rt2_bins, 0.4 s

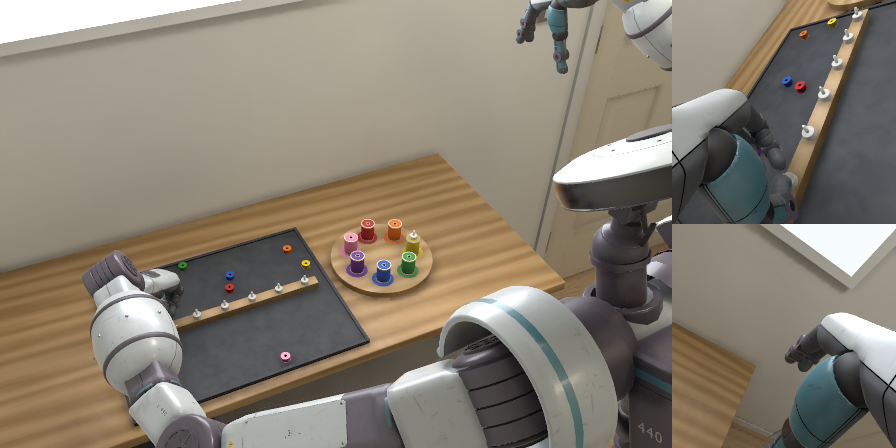R 695 -401 531, 0 0 -100, 99 -14 0, 119, tips 21 -14 152, 30 130 154, 6 130 155. L 808 452 43, -1 1 -100, -67 74 1, 0, tips 24 -44 134, 27 -73 136, 9 -54 93. Camera -356 694 1272, 66 -38 -64, -49 -87 1

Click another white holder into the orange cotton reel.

0 128 128 128 128 128 128 0 128 128 128 128 128 128 128 128 128 128 128 121 128 128 128 255 128 128 128 128 128 128 128 128 128
